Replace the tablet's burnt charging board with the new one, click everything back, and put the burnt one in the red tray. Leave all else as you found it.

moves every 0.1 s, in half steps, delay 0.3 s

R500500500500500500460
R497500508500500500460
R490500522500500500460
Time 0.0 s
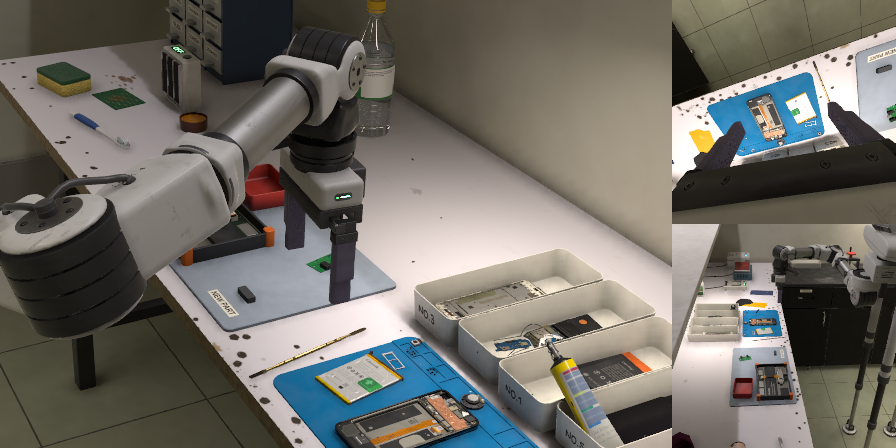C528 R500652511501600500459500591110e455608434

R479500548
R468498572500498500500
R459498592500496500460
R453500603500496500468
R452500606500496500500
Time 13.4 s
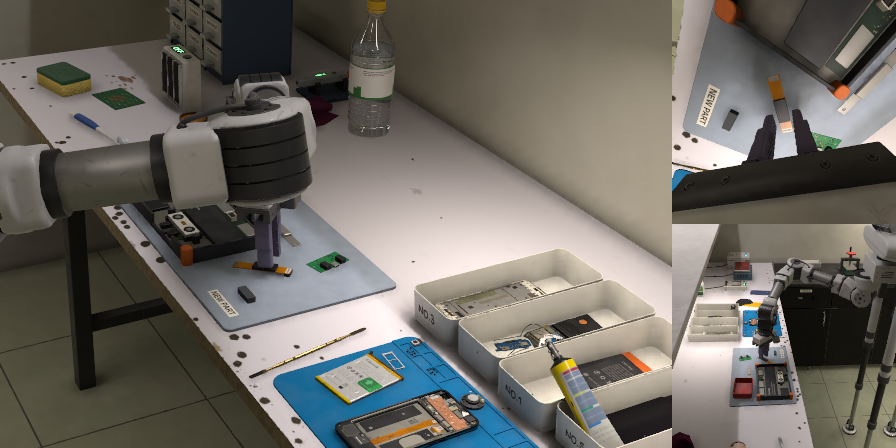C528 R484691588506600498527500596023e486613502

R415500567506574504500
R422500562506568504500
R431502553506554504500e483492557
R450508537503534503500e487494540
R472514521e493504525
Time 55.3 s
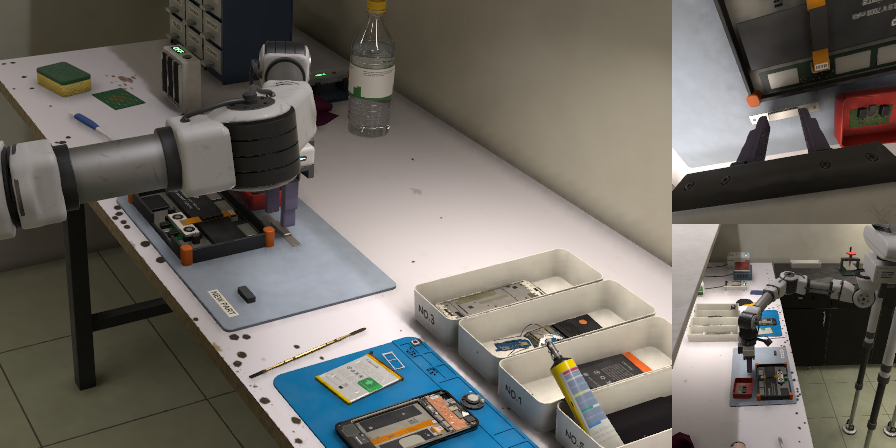C528 R487691616499600500451500587047e483623527

hold
R500514500500498500500
R502526499502498499500
R502524499
R501512497
R500504500
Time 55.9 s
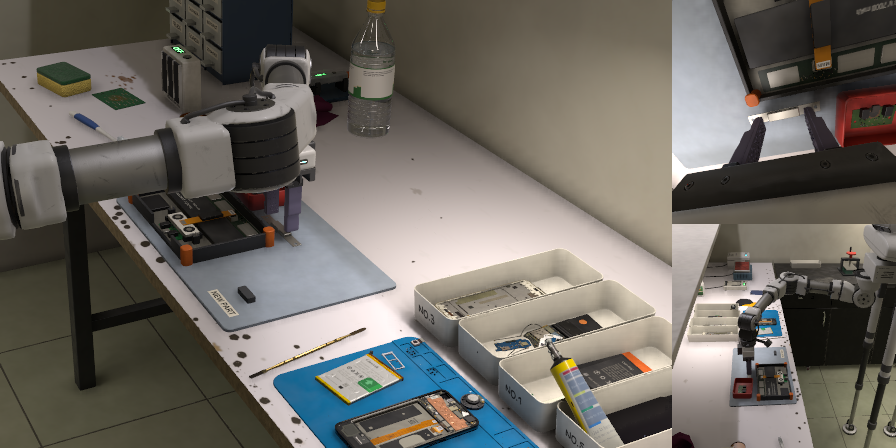C528 R488693617500600500450500587052e483623528

hold
hold
R500500500500500500460
R500500500500500500460
R500500500500500500460
hold
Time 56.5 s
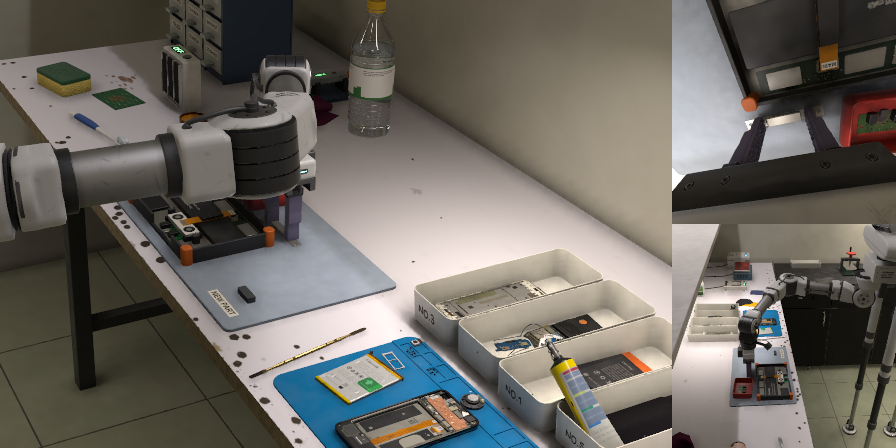C528 R488696616500600501450499587052e484625527

R500500500500500500490
R500500500500500500490
R500498500500500500490
R498488501
R496476500
R480464498
R456458495
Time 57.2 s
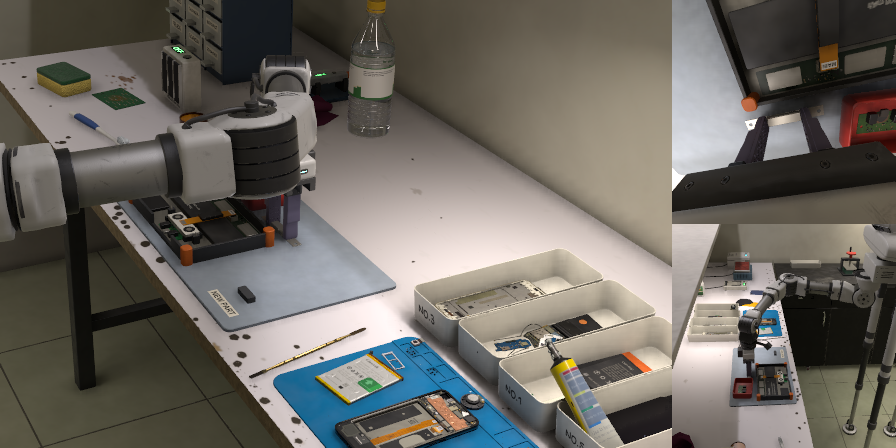C528 R488696616500600501450499587043e484625527

R430466493
R413480490
R404492489
R404496489501502502500
R411500490
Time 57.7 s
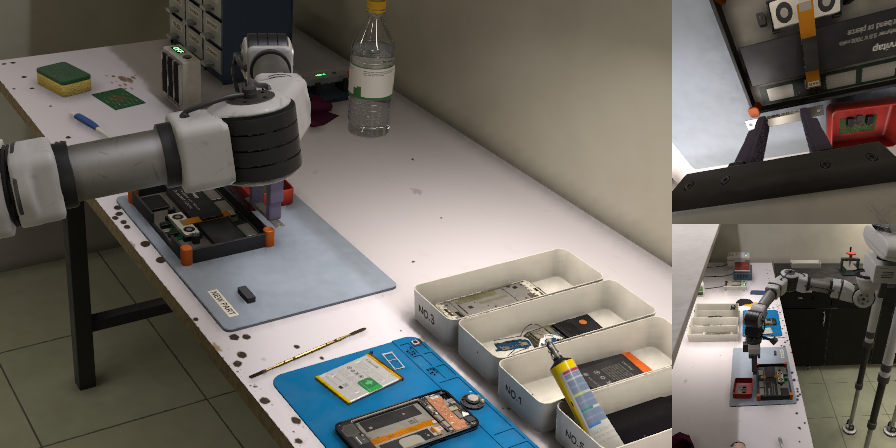C528 R479687615500600501450499587043e484620526

R423504492
R446508495
R471512497
R488510498
hold
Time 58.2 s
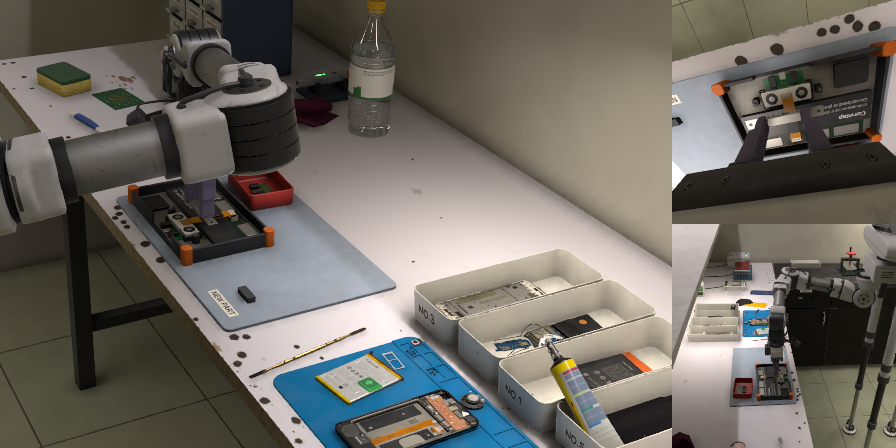C528 R456687612500600501451499587043e483617527

hold
hold
R502508499
R502514499499502503500
R502514499
R502510499500500500500
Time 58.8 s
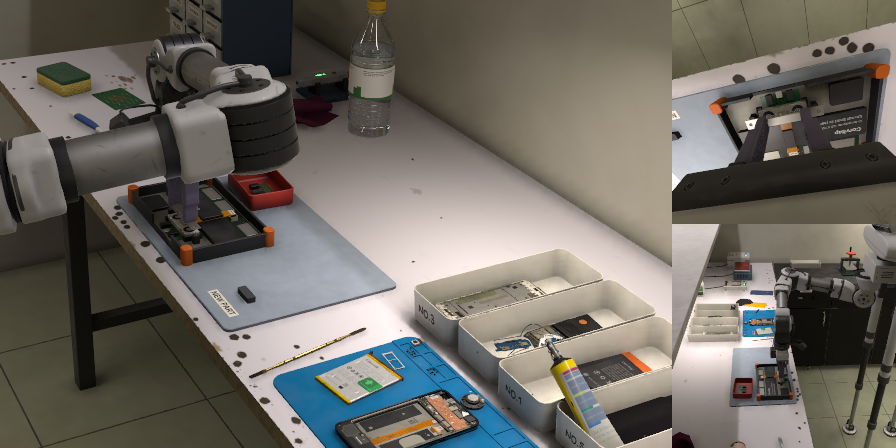C528 R452688612500600501451499587043e483618528

R500508500
R500510500
R500516500
R500522500
hold
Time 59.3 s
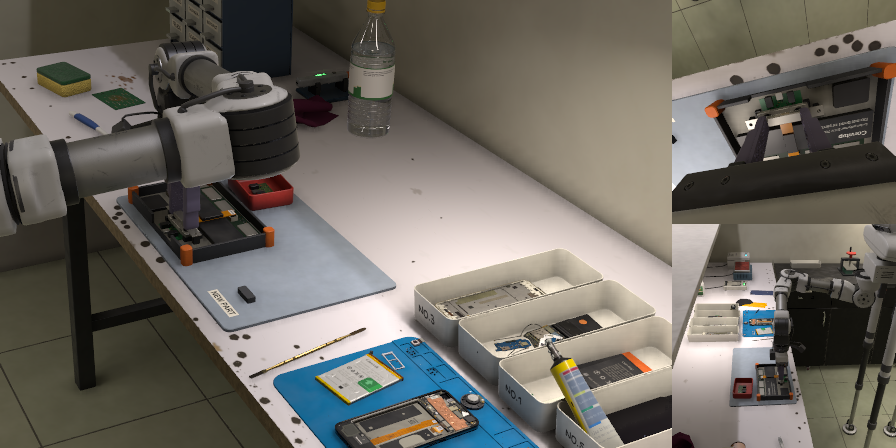C528 R452691612499600501451499587043e483620528

hold
hold
R500512500
R500502500
R500498500
hold
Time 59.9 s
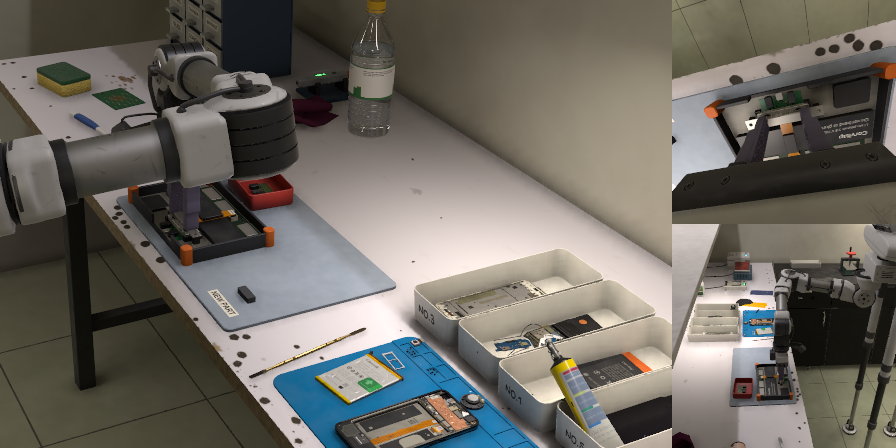C528 R452692612499600501451499587043e483620528

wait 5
R500496500500500500510
R500496500500500500508
hold
hold
hold
hold
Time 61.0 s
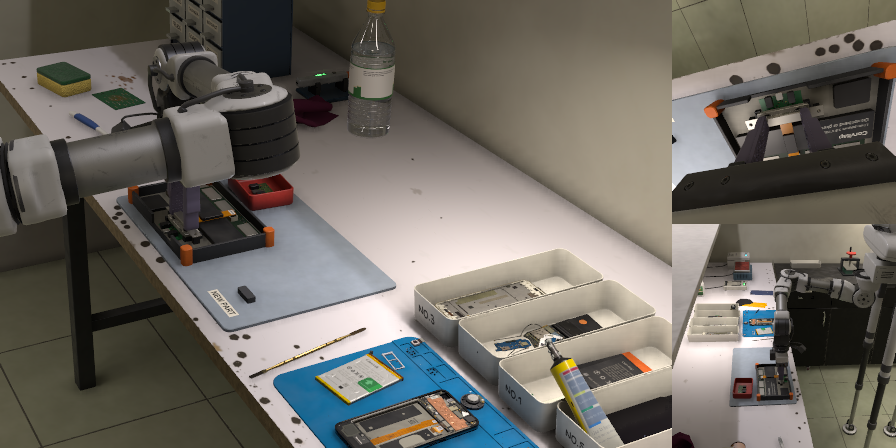C528 R452691612499600501451499587043e483619528

R500496500
R500486500
R499466498
R498444496
R495424493501500502540
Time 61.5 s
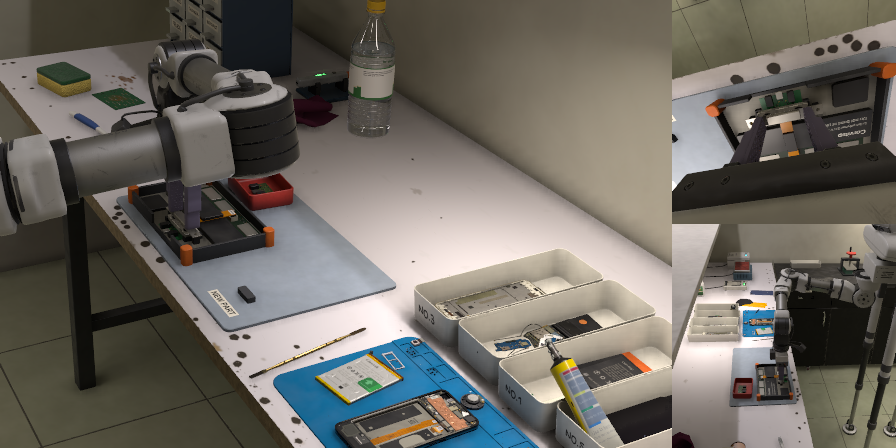C528 R452690612499600501451499587051e483619528

R490412487499500503540
R484416478498500501540
R477432466500500500540
R477456462500500500540
R480478469500500500538
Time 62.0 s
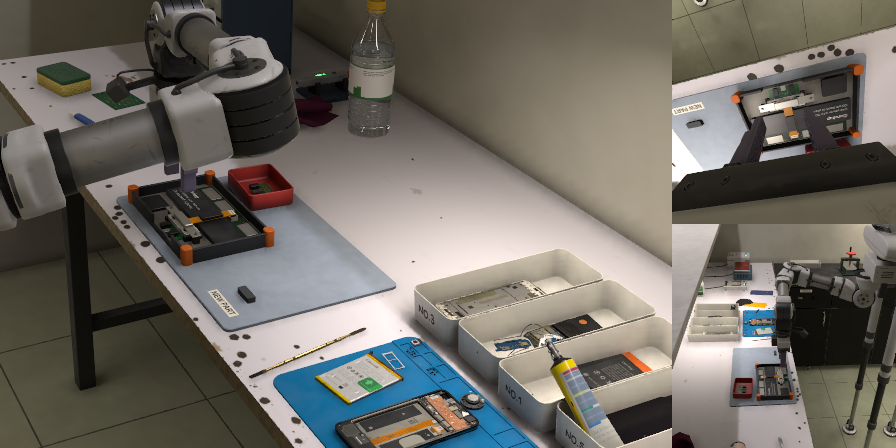C528 R451673610498600501451499587051e482612525

R488492481
hold
R499500498
hold
hold
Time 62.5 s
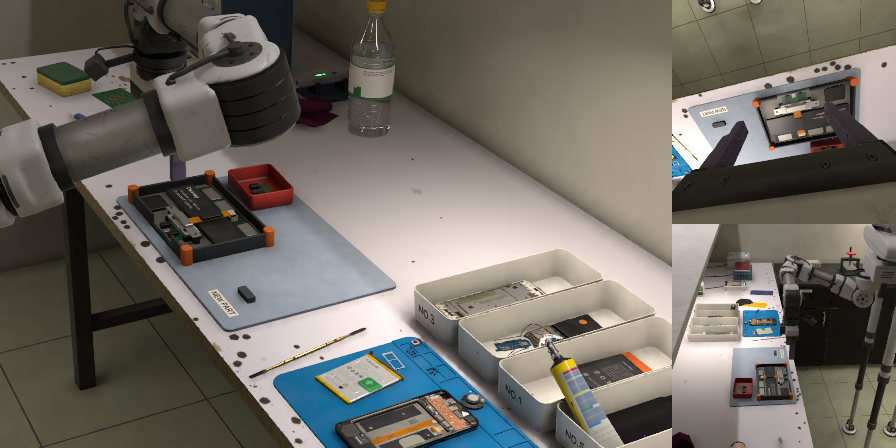C528 R446665602499600501451499587109e482605520

hold
hold
hold
hold
hold
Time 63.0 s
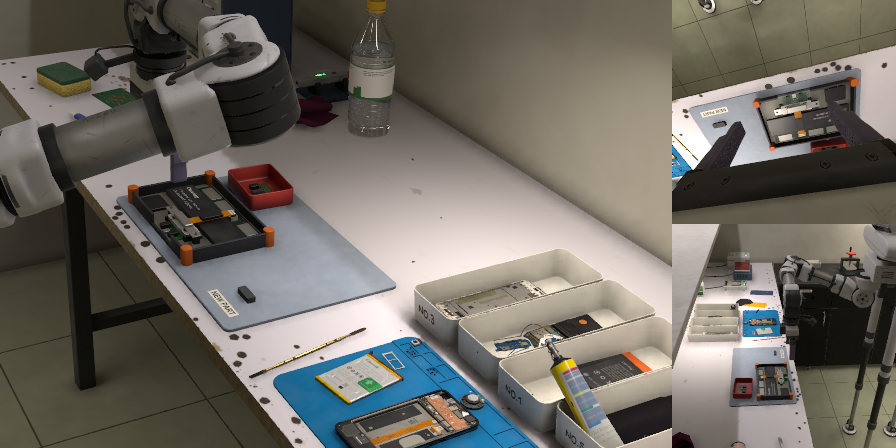C528 R446665602499600501451499587110e482605519

hold
hold
hold
hold
hold
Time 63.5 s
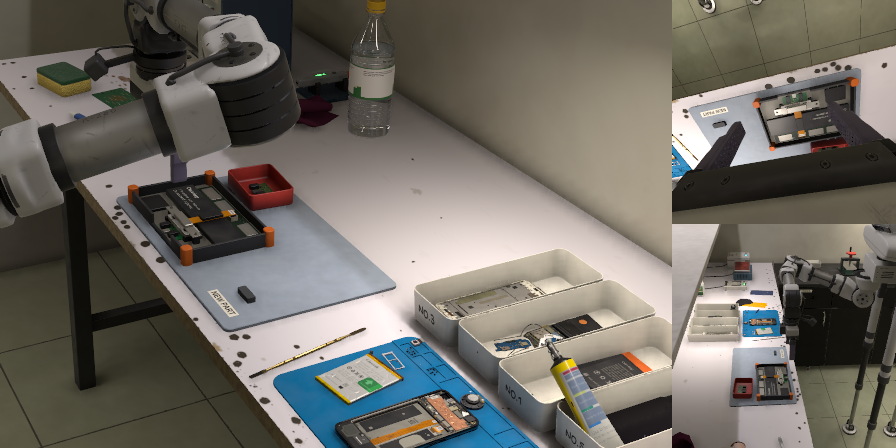C528 R446665602499600501451499587110e482605519

done
